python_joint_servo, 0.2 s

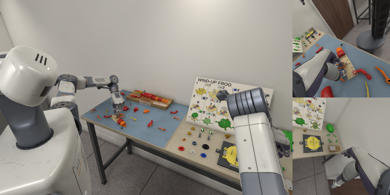R joints 94 31 -67 90 -118 94 -128, 633 -129 289, 0 0 -100, 100 0 0, 96, tips 15 -12 123, 21 106 124, 4 106 125, -13 107 122, -28 104 102. L joints 84 97 -103 67 132 -91 -104, 289 628 39, -15 -5 -99, -32 95 0, 5, tips 15 -33 124, 16 -62 125, 6 -43 74, -10 -40 66, -21 -39 59. Torso joints 600. Base. Camera 228 -386 685, 24 85 -48, 96 -29 -3
right.servo_j([1.642, 0.549, -1.177, 1.577, -2.053, 1.634, -2.226])
right.gripper.move(0.096)
right.move_thumb(0.015, -0.012, 0.123)
right.move_index(0.021, 0.106, 0.124)
right.move_middle(0.004, 0.106, 0.125)
right.move_ring(-0.013, 0.107, 0.122)
right.move_little(-0.028, 0.104, 0.102)
left.servo_j([1.471, 1.694, -1.793, 1.167, 2.306, -1.593, -1.819])
left.gripper.move(0.005)
left.move_thumb(0.015, -0.033, 0.124)
left.move_index(0.016, -0.062, 0.125)
left.move_middle(0.006, -0.043, 0.074)
left.move_ring(-0.010, -0.040, 0.066)
left.move_little(-0.021, -0.039, 0.059)
torso.move(0.600)
base.move(0.000, 0.000, 0.000)

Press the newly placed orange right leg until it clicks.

left.servo_j([1.463, 1.686, -1.807, 1.165, 2.314, -1.569, -1.831])
left.move_thumb(0.015, -0.032, 0.124)
left.move_index(0.015, -0.062, 0.125)
left.move_ring(-0.010, -0.040, 0.065)
